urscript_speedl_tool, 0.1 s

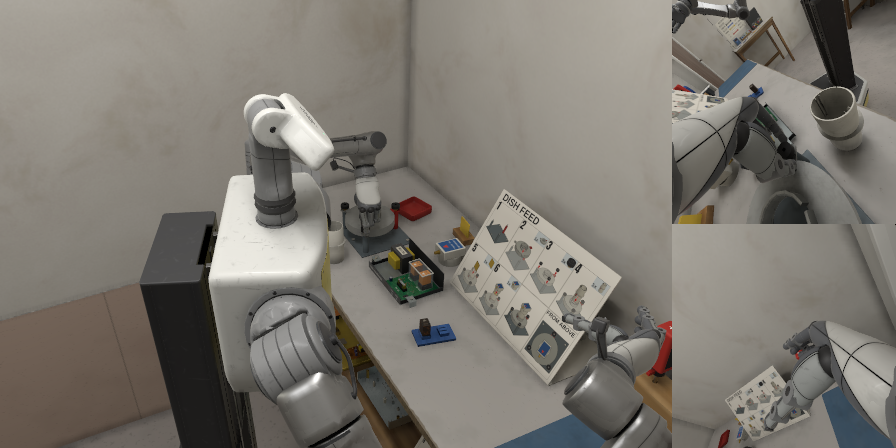R 410 730 805, -10 24 97, 99 12 7, 104, tips 9 -10 133, 25 112 135, 7 113 135, -11 113 131. L 43 1075 1594, 0 100 0, -16 0 99, 18, tips 15 -27 134, 16 -75 136, 7 -49 67, -11 -47 60. Base. Camera 1165, -2 55 83, 100 4 0

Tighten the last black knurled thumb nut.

speedl(in_tool([0.000, 0.000, 0.000, 0.00, 0.00, 0.00]), a=5) # right
rq_move(0) # right
set_thumb([0.000, 0.000, 0.000]) # right
set_index([0.000, 0.000, 0.000]) # right
set_middle([0.000, 0.000, 0.000]) # right
set_ring([0.000, 0.000, 0.000]) # right
speedl(in_tool([-0.006, -0.006, 0.003, 0.01, 0.02, -0.16]), a=5) # left
rq_move(208) # left
set_thumb([0.000, 0.000, 0.000]) # left
set_index([0.000, 0.000, 0.000]) # left
set_middle([0.000, 0.000, 0.030]) # left
set_ring([0.000, 0.000, 0.020]) # left
set_base([0.000, 0.000, 0.00])
